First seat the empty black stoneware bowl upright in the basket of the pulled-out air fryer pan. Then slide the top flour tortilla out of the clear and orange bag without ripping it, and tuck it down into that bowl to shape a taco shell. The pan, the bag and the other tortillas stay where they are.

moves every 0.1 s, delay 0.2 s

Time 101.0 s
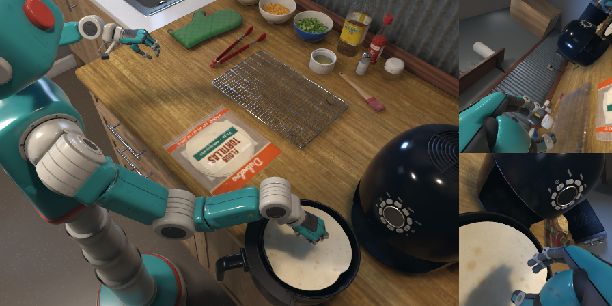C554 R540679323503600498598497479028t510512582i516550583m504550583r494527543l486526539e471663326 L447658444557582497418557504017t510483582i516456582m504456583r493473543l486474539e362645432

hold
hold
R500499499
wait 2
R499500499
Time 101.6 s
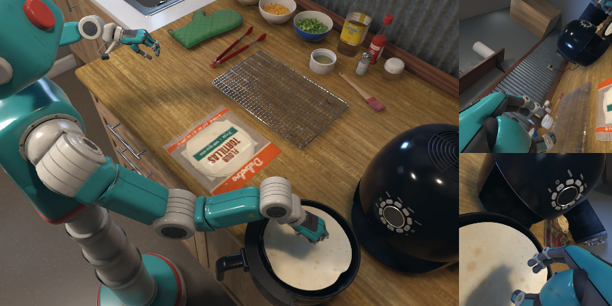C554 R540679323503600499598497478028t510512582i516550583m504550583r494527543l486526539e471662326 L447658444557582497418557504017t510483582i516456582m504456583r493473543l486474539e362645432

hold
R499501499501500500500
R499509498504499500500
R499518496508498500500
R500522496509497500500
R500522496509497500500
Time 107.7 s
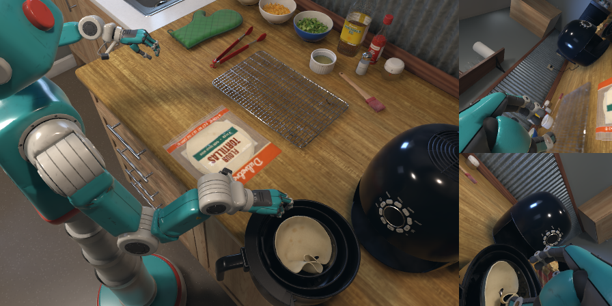C554 R516665336541591507590458513040t510506582i516556583m504556583r494527543l486526539e447676322 L447658444557582497418557504017t510483582i516456582m504456583r493473543l486474539e362645432

hold
hold
R500500499
hold
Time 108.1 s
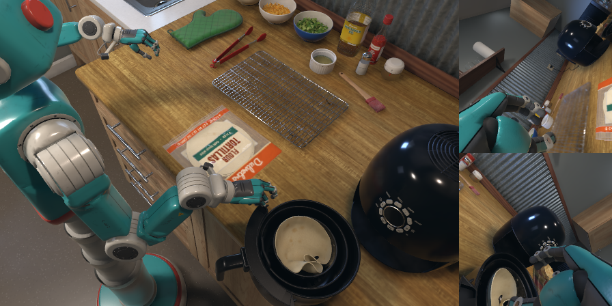C554 R515664337543590507589456515040t510506582i516556583m504556583r494527543l486526539e446676321 L447658444557582497418557504017t510483582i516456582m504456583r493473543l486474539e362645432

hold
hold
hold
hold
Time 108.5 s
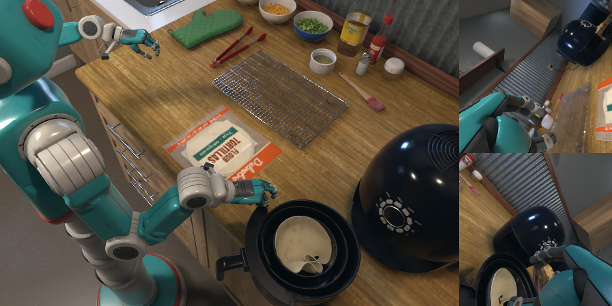C554 R514664337543590507589456515040t510506582i516556583m504556583r494527543l486526539e446676321 L447658444557582497418557504017t510483582i516456582m504456583r493473543l486474539e362645432

hold
hold
hold
hold
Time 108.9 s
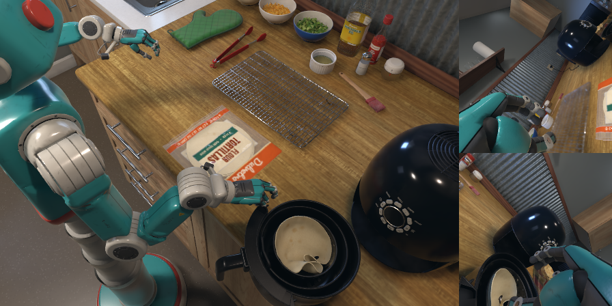C554 R515664337543590507589456515040t510506582i516556583m504556583r494527543l486526539e446676321 L447658444557582497418557504017t510483582i516456582m504456583r493473543l486474539e362645432

done
